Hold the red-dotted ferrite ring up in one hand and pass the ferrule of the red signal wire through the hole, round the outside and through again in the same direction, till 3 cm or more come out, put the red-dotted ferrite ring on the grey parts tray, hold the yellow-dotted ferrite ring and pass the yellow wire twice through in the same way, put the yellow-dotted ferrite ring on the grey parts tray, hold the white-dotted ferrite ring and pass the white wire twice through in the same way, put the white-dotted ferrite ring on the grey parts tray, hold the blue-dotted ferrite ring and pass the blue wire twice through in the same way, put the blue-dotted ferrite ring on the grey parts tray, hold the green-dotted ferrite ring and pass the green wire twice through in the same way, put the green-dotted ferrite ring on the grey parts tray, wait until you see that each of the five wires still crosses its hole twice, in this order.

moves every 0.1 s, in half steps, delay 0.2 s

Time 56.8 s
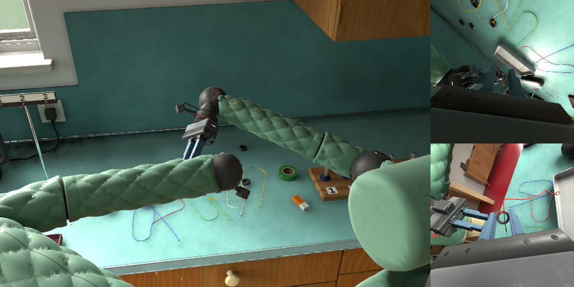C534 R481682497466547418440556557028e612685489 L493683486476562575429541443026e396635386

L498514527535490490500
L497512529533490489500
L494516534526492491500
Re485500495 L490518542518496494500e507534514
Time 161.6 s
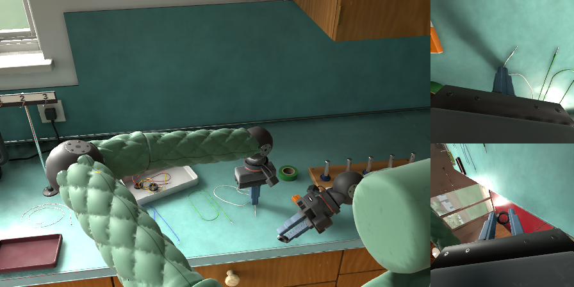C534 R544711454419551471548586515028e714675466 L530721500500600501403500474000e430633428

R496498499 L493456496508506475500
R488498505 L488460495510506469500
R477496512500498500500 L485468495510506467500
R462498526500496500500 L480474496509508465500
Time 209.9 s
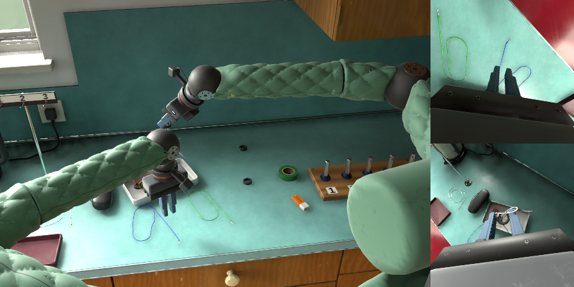C534 R464663521443574535551499586028e622620490 L469705473500600500416500446013e391638375

hold
hold
hold
hold
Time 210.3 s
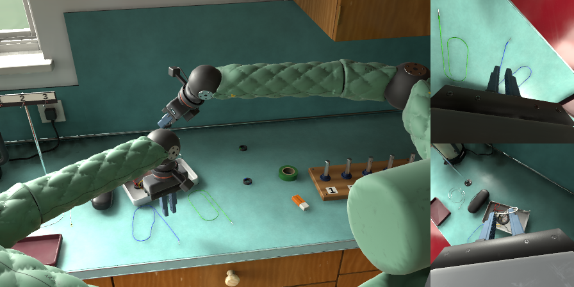C534 R464663522443574535551499586028e623620490 L469705473500600500416500447013e391638375

hold
hold
R503510500 L503498497
R500526503
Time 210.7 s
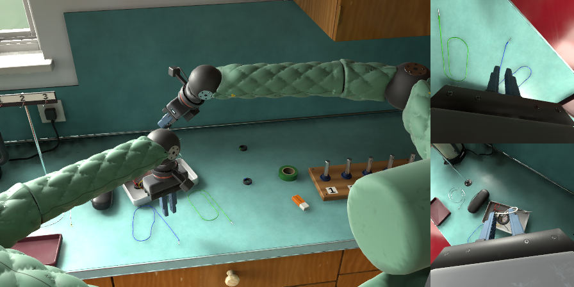C534 R464663522443574535551499586028e623620490 L469705473500600500416500446013e391638375

R499550507e484536507 L503498497502502501500
R497566510499502502500e482546508
R495578512e477552509
R492582512e472556508
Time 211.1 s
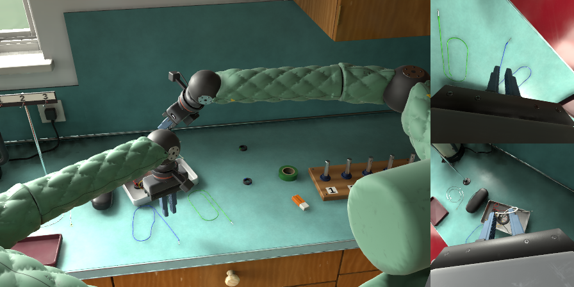C534 R464668522443574534551499586028e622623491 L469705473500600500415500447013e391638374

R487582512e468560507
R484578510e466560505
R481574510e461556503
R482568511e462554502 L503496497
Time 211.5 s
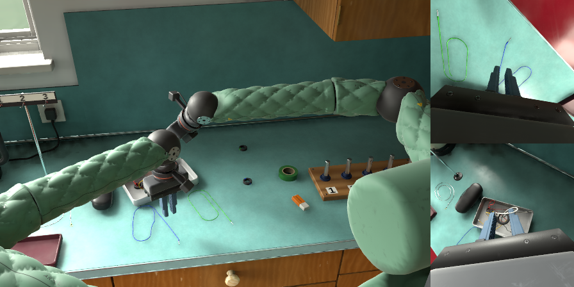C534 R462685526443574534552500586028e619632492 L469705473500600500415500447013e391638374

R484562510e463552500
R485552508e464544498
R489548507
R492540506
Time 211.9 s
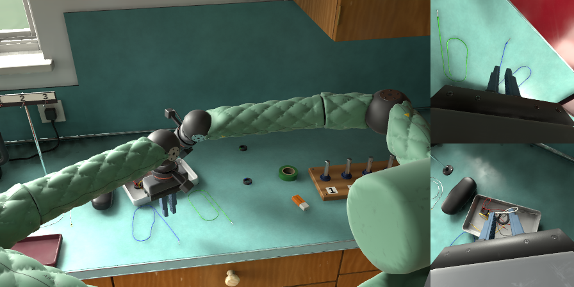C534 R457700528443574534552500586028e614640493 L469705473500600500415500447013e391638374

R495538503
R497534500
R498532499
R500526500
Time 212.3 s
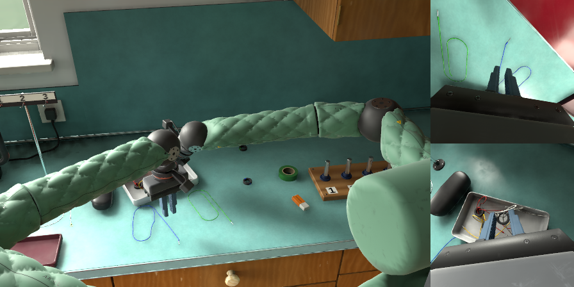C534 R455710530443574534552500586028e611646493 L469705473500600500415500447013e391638374

R500518500
R501510498500500500511
R501504498
hold
